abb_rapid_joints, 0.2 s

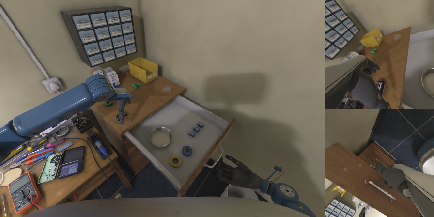R joints -40 36 13 111 -58 45 -97, 463 -349 54, 61 70 38, 25 29 -93, 0, tips 91 136 113, 33 115 149, 7 120 158, -18 108 149, -45 98 130. L joints 53 51 -55 126 41 -89 61, 668 211 222, 0 0 -100, -100 0 0, 136, tips 21 15 175, 30 -148 177, 6 -149 178, -18 -150 173, -40 -147 146. Torso joints 391. Camera 137 -2 749, 72 -1 -69, -2 -100 0
T_ROB_R: MoveAbsJ [-40.1,35.9,13.3,111.0,-58.1,45.1,-97.4], vmax, fine, tool0;
T_ROB_R: g_MoveTo 0.0;
T_ROB_R: Set_thumb [91.2,135.7,113.0];
T_ROB_R: Set_index [32.9,114.6,148.6];
T_ROB_R: Set_middle [6.9,119.6,157.7];
T_ROB_R: Set_ring [-18.1,107.8,148.7];
T_ROB_R: Set_little [-45.2,98.3,129.7];
T_ROB_L: MoveAbsJ [53.3,50.8,-55.0,125.7,40.9,-89.4,60.8], vmax, fine, tool0;
T_ROB_L: g_MoveTo 136.3;
T_ROB_L: Set_thumb [21.3,15.4,175.3];
T_ROB_L: Set_index [29.9,-148.5,177.0];
T_ROB_L: Set_middle [5.7,-149.0,177.9];
T_ROB_L: Set_ring [-17.8,-149.8,172.7];
T_ROB_L: Set_little [-39.9,-147.0,145.9];
Set_torso [391.2];

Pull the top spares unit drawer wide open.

T_ROB_R: MoveAbsJ [-44.2,34.7,18.4,109.5,-54.9,50.1,-101.2], vmax, fine, tool0;
T_ROB_R: Set_thumb [91.6,136.2,113.4];
T_ROB_R: Set_index [32.9,114.7,148.6];
T_ROB_R: Set_ring [-18.9,111.0,150.3];
T_ROB_R: Set_little [-45.5,98.2,130.0];
